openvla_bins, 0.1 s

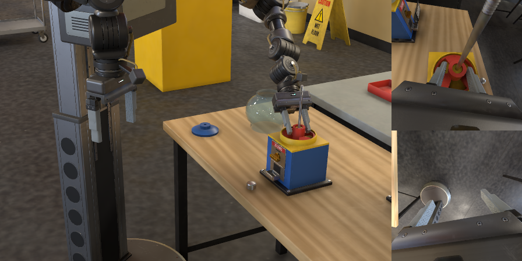R -175 -10 1291, 0 91 41, -50 36 -79, 110. L 309 -4 1805, 14 88 -45, -98 8 -16, 47. Camera 909, 0 -91 -41

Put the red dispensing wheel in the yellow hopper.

128 128 128 128 128 128 255 128 128 128 128 128 128 125
